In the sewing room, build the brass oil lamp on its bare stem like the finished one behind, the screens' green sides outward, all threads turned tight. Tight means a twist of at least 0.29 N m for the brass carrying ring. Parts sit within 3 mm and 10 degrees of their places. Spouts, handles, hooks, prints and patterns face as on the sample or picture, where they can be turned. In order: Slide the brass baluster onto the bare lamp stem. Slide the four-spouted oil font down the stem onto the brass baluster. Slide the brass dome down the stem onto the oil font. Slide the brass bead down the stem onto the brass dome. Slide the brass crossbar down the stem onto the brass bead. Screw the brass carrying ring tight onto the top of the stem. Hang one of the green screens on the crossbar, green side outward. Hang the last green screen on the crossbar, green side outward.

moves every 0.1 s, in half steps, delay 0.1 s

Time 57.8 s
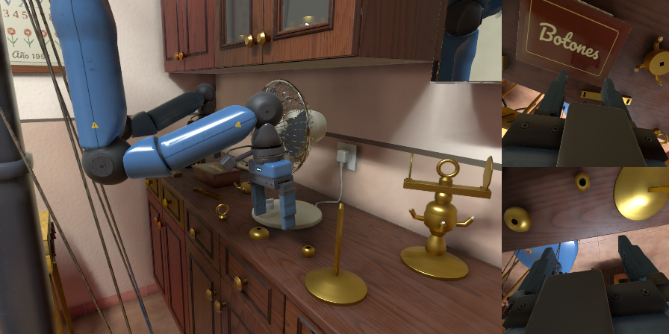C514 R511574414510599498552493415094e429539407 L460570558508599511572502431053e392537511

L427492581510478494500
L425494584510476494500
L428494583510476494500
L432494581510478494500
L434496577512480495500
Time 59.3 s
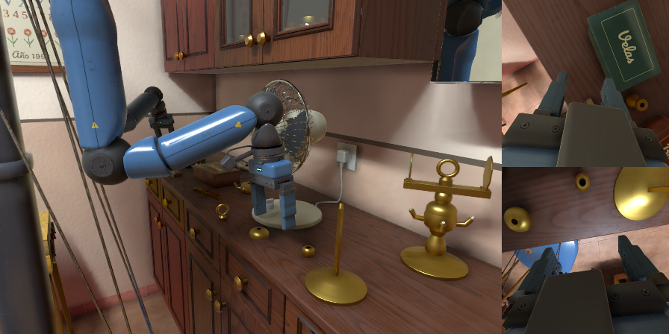C514 R511574414510599498552493415094e429539407 L400567626509588547599497486053e379536522

L423494585513478493500
L432494572510482494500
L452496553509486496500
L473496531505492498500
R500500500 L491498511
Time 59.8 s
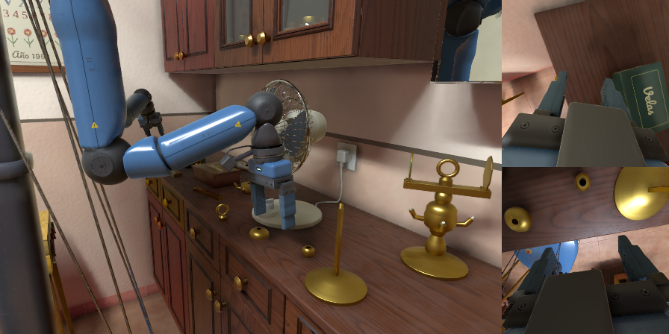C514 R511574414510599498552493415094e429539407 L383567645505583556600492502053e376533533

L499498502
hold
hold
B499497496
B496490487
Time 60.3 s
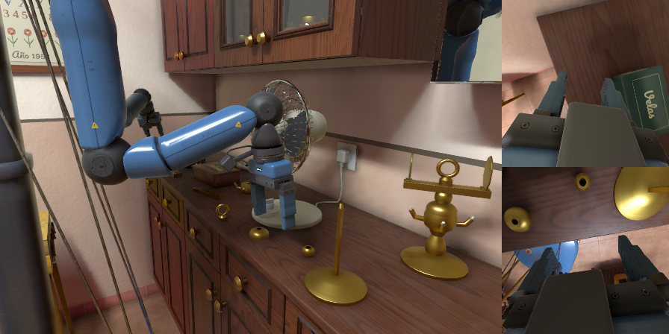C514 R511574414510599498552493415094e429539407 L383566646505583556600493503053e376533534

B493480475
B489471463
B485464453
B483459446
B482456442
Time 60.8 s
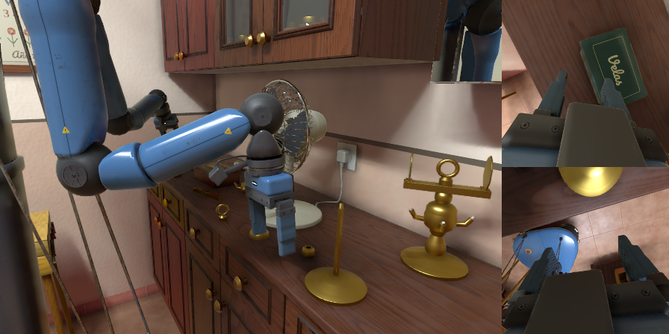C514 R508574389510599496543492410094e426539390 L406567633511583555599493492053e387533522

B481456441
B481457443
B484461448
B487467456
B489475465
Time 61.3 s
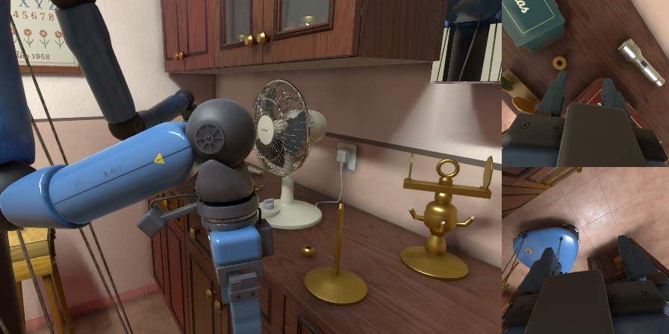C514 R494574332509599495521493402094e416539356 L451566593523583551595493469053e406533494

B493483477
B497492489
hold
hold
R502498504
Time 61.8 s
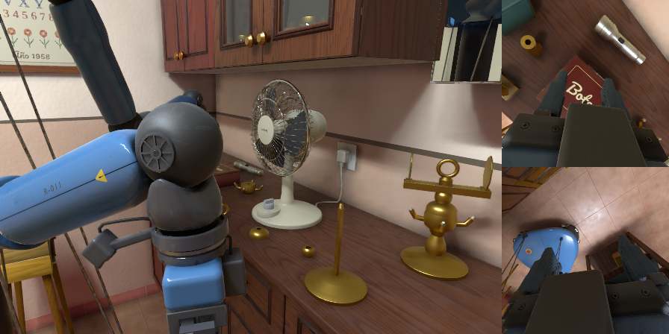C514 R488574319508599494515493401094e410539345 L461566583526583550593493463053e411533483

hold
hold
hold
hold
hold
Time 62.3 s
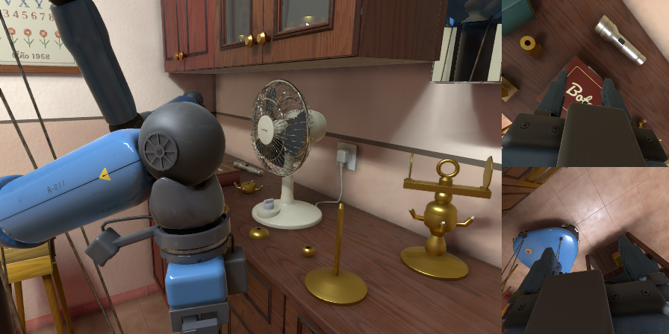C514 R488574319508599494515493401094e410539345 L461566583526583550593493463053e411533483

hold
L491508513502498500500
L477512524504496500500
L462518538506494503500
L452526549508494503500
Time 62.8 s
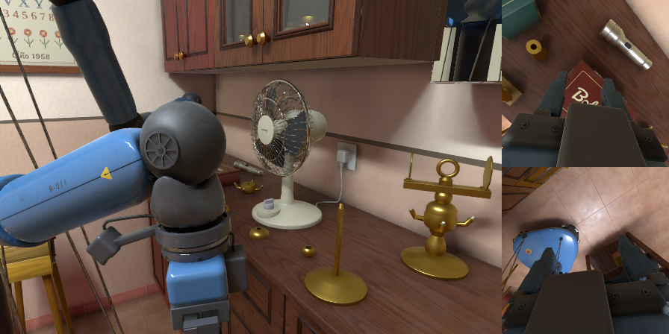C514 R488574320508599494515493401094e410539345 L458568587525582552593494465053e410532484

L445532558510492501500
L443536560512492501500
L446534556512492501500
L452532551510492501500
L462524538510494501500
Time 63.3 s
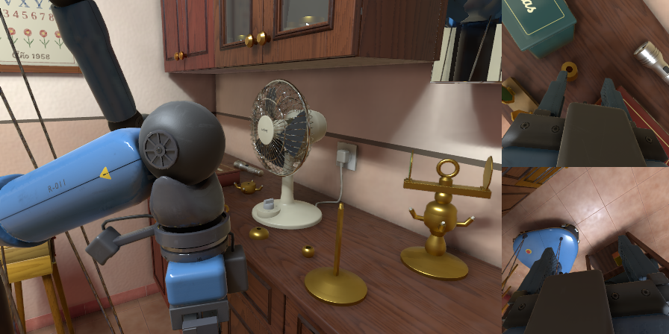C514 R488574320508599494515493401094e410539345 L443578602520577561596498471053e408531489

L473518525508496501500
L487508513
hold
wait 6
L502500498
L504504498
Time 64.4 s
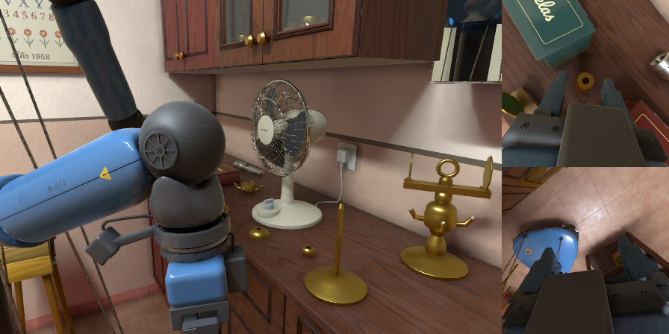C514 R488574320508599494515493401094e410539345 L438581607518574564596500474053e407529492

L506516503
L505528511
L504532517
L504532517
L503522510
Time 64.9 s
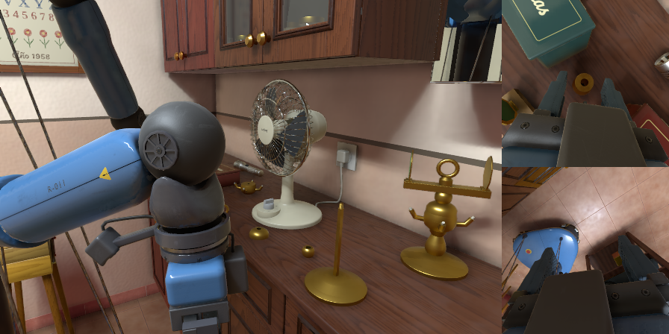C514 R488574320508599494515493401094e410539345 L439586609518574564596500474053e408528495

L502512504
hold
L500500500
L500500500500500502460
L500500500500500500460
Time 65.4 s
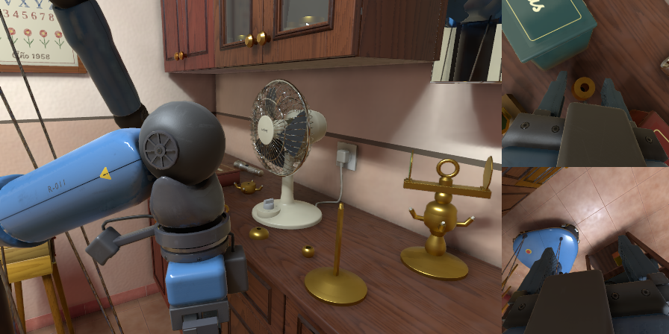C514 R488574320508599494515493401094e410539345 L440590610518574565596500474053e408526498

L500500500500500500460
hold
L500500500500500500460
L500498500500500500466
hold
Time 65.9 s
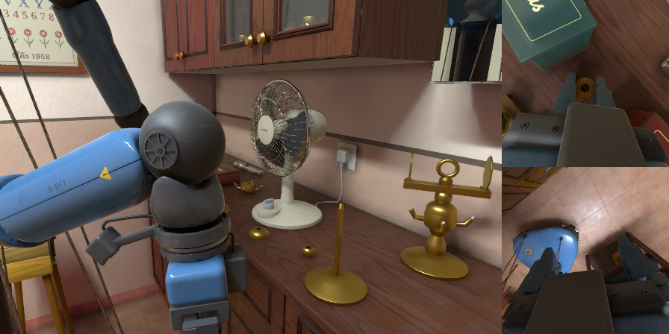C514 R488574320508599494515493401094e410539345 L440590611517574565596500474028e409526498

hold
hold
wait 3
L500490498
L500476498
L503456488500502500500
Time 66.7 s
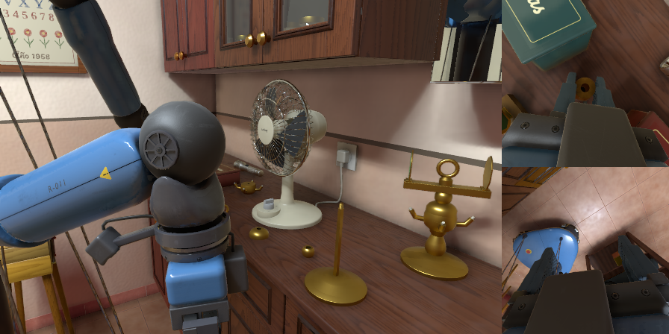C514 R488574320508599494515493401094e410539345 L440588610517575564596500474028e409526498

L509438475502506500500
L519432454504512500500
L527436433504516502500
L533440415504518502500
L536444405502520502500
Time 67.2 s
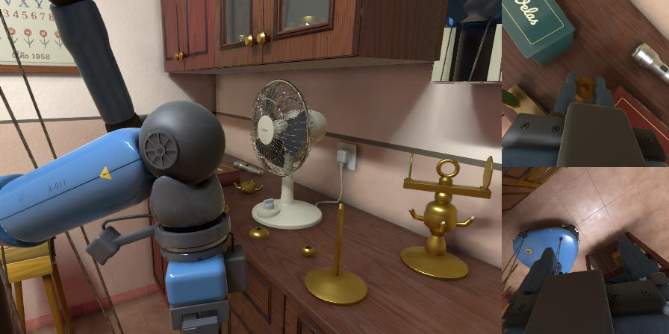C514 R488574320508599494515493401094e410539345 L445572598522573564594502465028e407532487

L537450401500520504500
L539456398500520504500
L539462396498520504500
L540468394495520506500
L542476390495518506500
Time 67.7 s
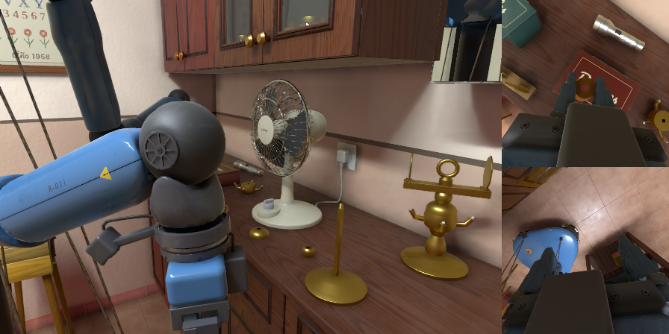C514 R488574320508599494515493401094e410539345 L455560571531575559585505448028e403537469

L544482388493518505500
L544486390493518507500
L542488394493518507500
L544490392493518505500
L546490386495518506500
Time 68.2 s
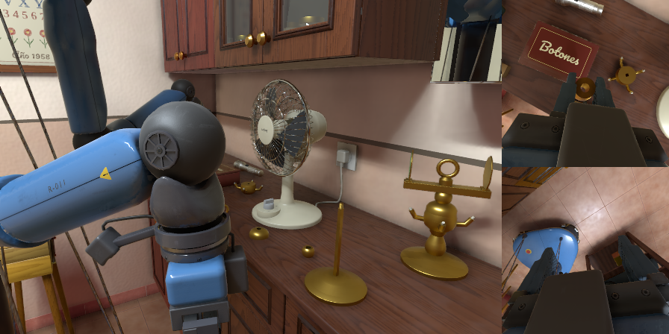C514 R488574320508599494515493401094e410539345 L465555544535579550576507436028e399539456

L546490386496520504500
L544490386496522502500
L544490388496524502500
L546488390498526502500
L548486391498528498500
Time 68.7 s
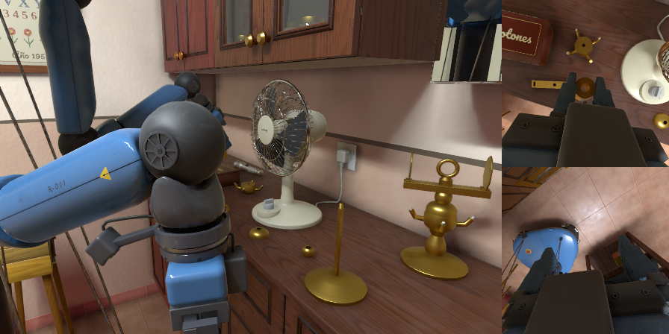C514 R488574320508599494515493401094e410539345 L479552510541582539560508421028e393539451

L546486388498528496500
L548486389496530496500
L548486389496530496500
L548486393497530494500
L547486396497530494500
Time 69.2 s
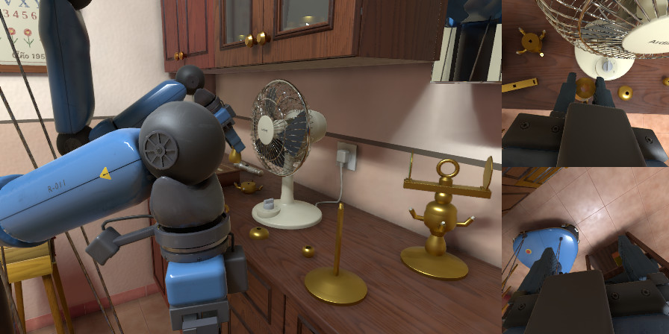C514 R488574320508599494515493401094e410539345 L491548480552581526538505408028e391539452

L552486395497532494500
L556488391495534491500
L560490390495534491500
L562490390497534494500
L566490390496534496500
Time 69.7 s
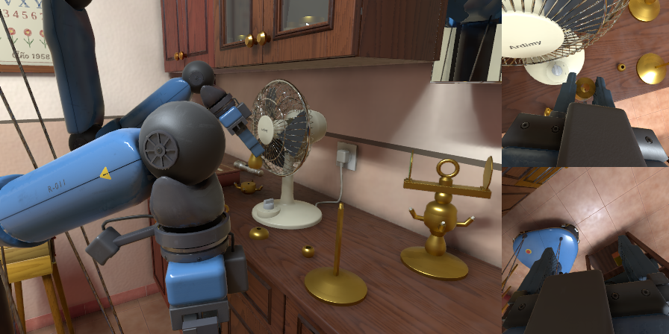C514 R488574320508599494515493401094e410539345 L506545451562578506509500400028e398539452

L568492393496532496500
L570494395498532496500
L573494397498532496500
L573492403498530496500
L570492407498528496500
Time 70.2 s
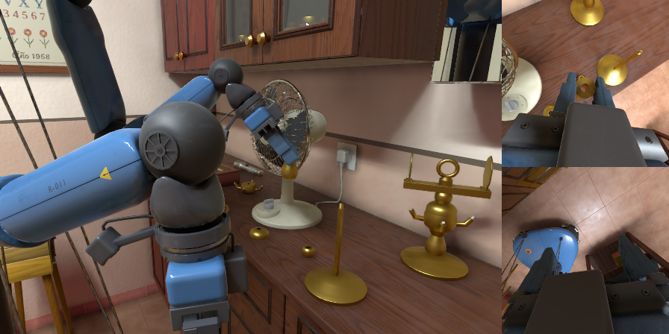C514 R488574320508599494515493401094e410539345 L522543426564576488482499402028e416537448

L570490407500528498500
L570488409500526498500
L559488424500522498500
L544492444500516498500
L523494470500510498500
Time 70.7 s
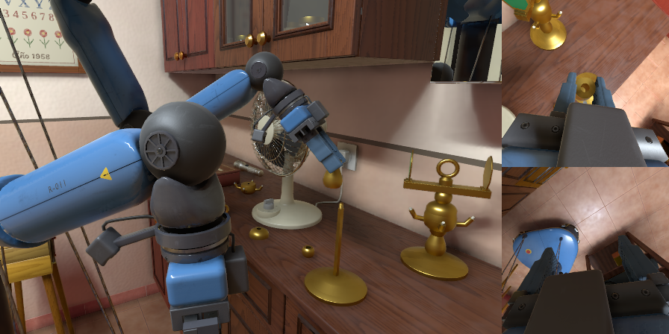C514 R488574319508599494515493401094e410539345 L541541401560575472458500409028e435529440

hold
hold
hold
hold
hold
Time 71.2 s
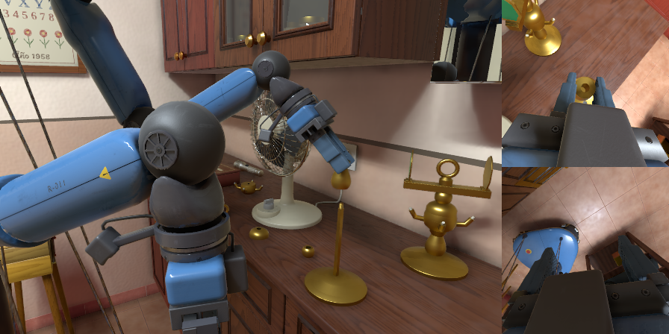C514 R488574320508599494515493401094e410539345 L543540398560574470455500411028e438528439

L499502488
L498504478
L495506473498500500500
L495508473
L496512481
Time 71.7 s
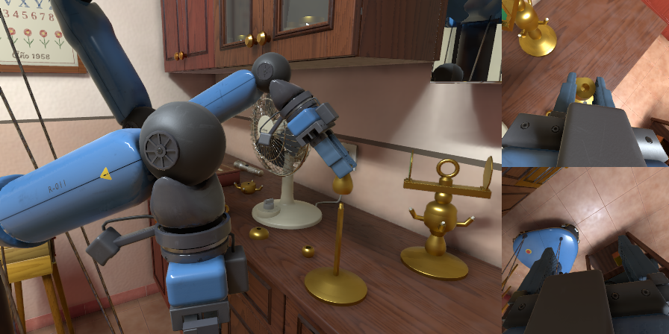C514 R488574320508599494515493401094e410539345 L543542394560574470455500411028e438527437

L499512492
L498516498
L498520500
L500524500
L500528500
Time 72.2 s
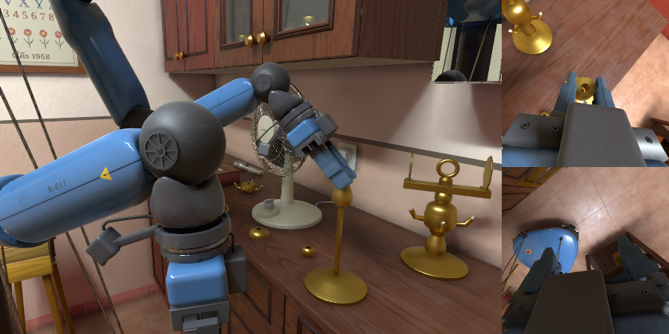C514 R488574320508599494515493401094e410539345 L542546392560574470455500411028e437528437

L498538500
L500550500
L500560500
L500566502
L500566502
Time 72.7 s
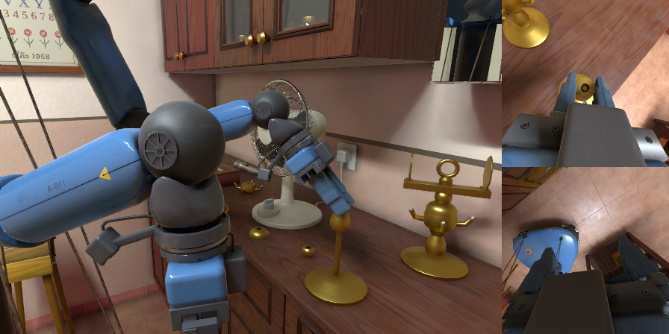C514 R488574320508599494515493401094e410539345 L542560392560574470455500411028e434529438

L500564500
L500566500500500498500
L498564500
L498552500
L498540500
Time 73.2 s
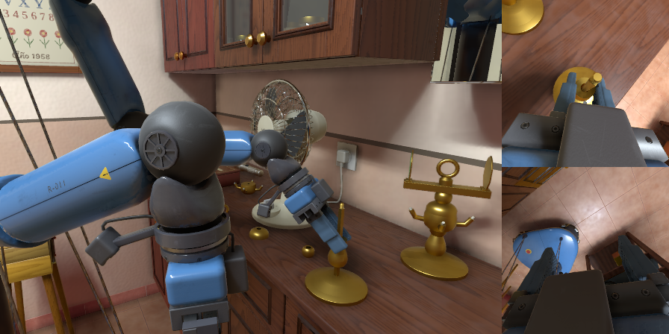C514 R488574320508599494515493401094e410539345 L542579392560574470455500411028e433530438

L500524500
L500512502
L498504502
hold
hold
